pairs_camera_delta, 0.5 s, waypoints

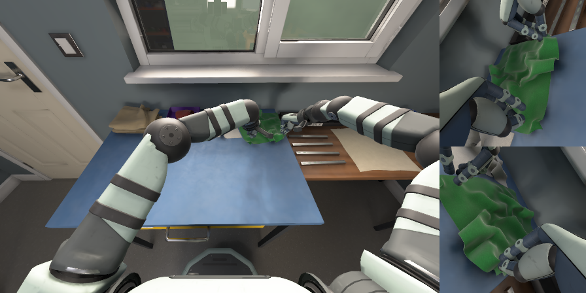R 295 -70 680, -1 64 77, -42 -70 58, 0, tips 12 32 104, 19 39 104, 4 38 105, -11 38 102. L 148 -48 661, 2 63 78, -44 70 -56, 1, tips 11 -33 103, 21 -47 107, 1 -47 106, -11 -48 103. Base. Head 0 49. Camera 1328, 0 -66 -75

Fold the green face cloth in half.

R: position x=+0 y=+1 z=+0 rotation rx=+0.2 ry=+0.0 rz=+0.0 thumb thumb_x=+3 thumb_y=+20 thumb_z=-9 index index_x=-3 index_y=-12 index_z=-5 middle middle_x=+0 middle_y=-6 middle_z=-3 ring ring_x=+0 ring_y=+0 ring_z=+0 | L: position x=+0 y=+3 z=+3 rotation rx=-0.5 ry=+0.3 rz=+0.4 grip=+45 thumb thumb_x=+1 thumb_y=+23 thumb_z=+1 index index_x=-2 index_y=-21 index_z=-1 middle middle_x=+2 middle_y=-22 middle_z=-1 ring ring_x=+0 ring_y=-21 ring_z=-1 | base forward=+0 left=+0 turn_left=+0.0
